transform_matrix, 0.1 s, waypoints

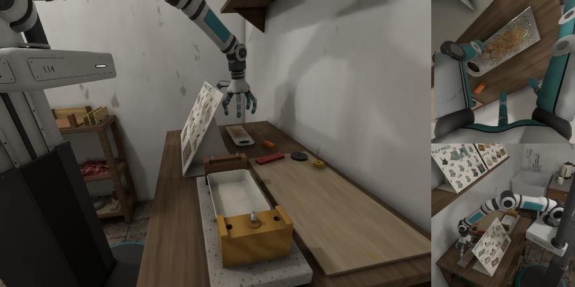R 593 459 127, 5 5 -100, 97 25 6, 111, tips 0 -64 147, 113 -36 129, 37 51 146, -37 51 147, -113 -37 129. Base. Camera 560 -467 361, -9 91 -40, 100 8 -6
matrix: -0.248 0.968 0.050 0.593 0.968 0.245 0.051 0.459 0.037 0.061 -0.997 0.127; gripper: 0.111; thumb: 0.000 -0.064 0.147; index: 0.113 -0.036 0.129; middle: 0.037 0.051 0.146; ring: -0.037 0.051 0.147; little: -0.113 -0.037 0.129
base: 0.000 0.000 0.000

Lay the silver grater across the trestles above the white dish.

matrix: -0.216 0.976 0.011 0.589 0.976 0.216 0.018 0.463 0.015 0.015 -1.000 0.081; gripper: 0.112; middle: 0.037 0.052 0.146; ring: -0.037 0.052 0.147
